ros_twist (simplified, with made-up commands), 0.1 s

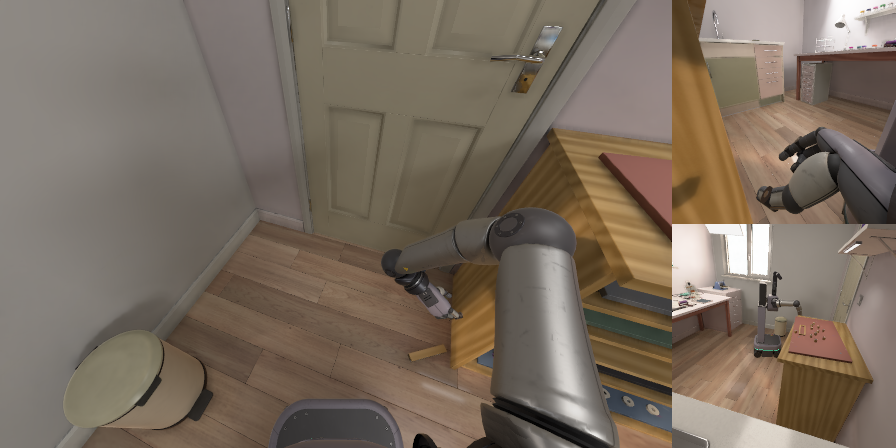R 385 -309 584, 17 -75 -64, -97 -22 0, 25, tips 13 13 105, 13 65 106, 6 36 62, -8 33 56. Base. Head 0 48. Camera 130 -1 1184, 67 0 -74, 0 -100 0

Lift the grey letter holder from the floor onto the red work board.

twist: {linear: {x: 0.000, y: -0.007, z: -0.086}, angular: {x: 0.00, y: 0.00, z: 0.00}}
gripper: {position: 0.025}
thumb: {thumb_x: 0.000, thumb_y: 0.000, thumb_z: 0.000}
index: {index_x: 0.000, index_y: 0.000, index_z: 0.000}
middle: {middle_x: 0.000, middle_y: 0.000, middle_z: 0.000}
ring: {ring_x: 0.000, ring_y: 0.000, ring_z: 0.000}
cmd_vel: {linear: {x: 0.000, y: 0.000}, angular: {z: 0.00}}
head: {pan: 0.00, tilt: 0.00}
